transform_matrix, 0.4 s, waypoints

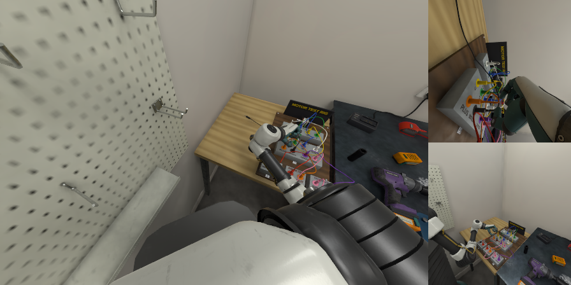R 305 -545 113, -47 -61 -64, 67 -72 19, 11, tips 18 29 106, 17 66 108, 6 43 74, -10 40 67, -21 39 59. Base. Head -22 53. Camera 61 -32 666, 55 -22 -81, -37 -93 0
matrix: 0.577 0.668 -0.469 0.305 0.340 -0.719 -0.606 -0.545 -0.742 0.191 -0.642 0.113; gripper: 0.011; thumb: 0.018 0.029 0.106; index: 0.017 0.066 0.108; middle: 0.006 0.043 0.074; ring: -0.010 0.040 0.067; little: -0.021 0.039 0.059
base: 0.000 0.000 0.000
head: -0.382 0.931

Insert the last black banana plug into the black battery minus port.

matrix: 0.735 0.601 -0.314 0.366 0.410 -0.763 -0.500 -0.527 -0.540 0.239 -0.807 0.173; thumb: 0.018 0.028 0.107; index: 0.017 0.065 0.108; middle: 0.006 0.043 0.075; ring: -0.010 0.040 0.068
